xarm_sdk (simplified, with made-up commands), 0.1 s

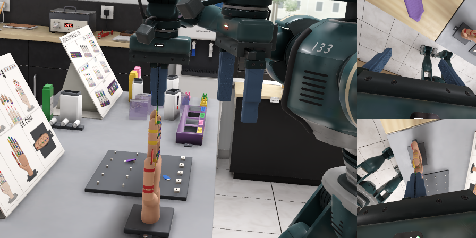R 442 55 265, -1 0 -100, 96 -27 -1, 1. L 379 340 332, 0 0 -100, 0 -100 0, 110. Base. Camera 619 1072 512, -20 -94 -27, -98 19 7
right.set_servo_cartesian([442.3, 54.6, 265.4, -179.6, 0.2, 74.2])
right.set_gripper_position(6)
left.set_servo_cartesian([379.4, 340.2, 331.8, 180.0, -0.1, 0.1])
left.set_gripper_position(850)
base.move(0.0, 0.0, 0.0)

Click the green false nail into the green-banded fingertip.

right.set_servo_cartesian([442.3, 54.6, 258.4, -179.6, 0.1, 74.2])
right.set_gripper_position(2)
base.move(-0.2, 0.1, 0.0)
